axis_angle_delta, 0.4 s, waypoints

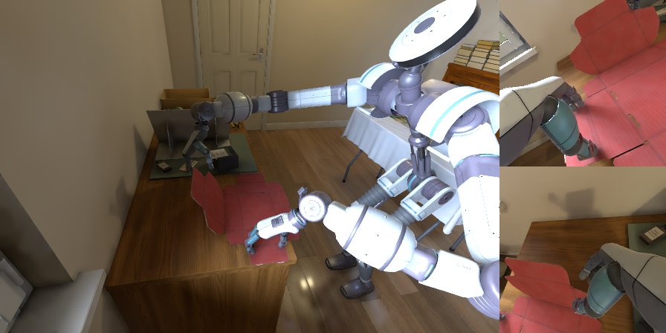R 906 -120 133, -38 63 -68, 84 -7 -54, 45, tips 22 25 153, 30 91 155, 6 91 154. L 717 228 24, 2 -9 -100, -100 9 -3, 85, tips 22 -5 153, 29 -111 154, 6 -110 155. Base. Camera 926 737 726, -21 -80 -56, -97 23 4

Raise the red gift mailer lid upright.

right position: -1.9 3.9 -4.4; rotation: 0.79 -0.12 -0.60 7.3; gripper: 3.3; thumb: 0.0 0.7 0.0; index: 0.0 -0.8 0.0; middle: 0.0 -0.6 0.0
left position: -0.1 0.1 -1.8; rotation: -0.31 0.94 -0.16 1.5; gripper: 9.4; thumb: 0.0 0.3 0.0; index: 0.0 0.0 0.0; middle: -0.1 -1.3 0.1
base: 0.0 0.0 0.0
